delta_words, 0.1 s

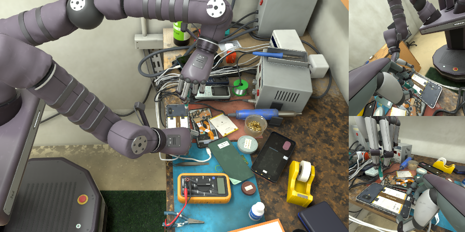R 13 753 522, 3 87 50, 100 -6 4, 39, tips 15 4 134, 15 82 135, 7 35 80, -9 32 70, -22 32 62. L 44 665 621, -8 100 -6, 46 9 88, 3, tips 15 -33 139, 24 -49 140, 7 -54 141, -9 -29 61, -22 -33 54. Camera 1549, 1 78 63, 100 -1 0

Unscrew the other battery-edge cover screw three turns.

R down 1 tipaway 0 close 1t498501500i500499500m500500500r500500499l500500500 L right 1 down 2 close 3t501493498i499503499m499506497r500500500l500500500
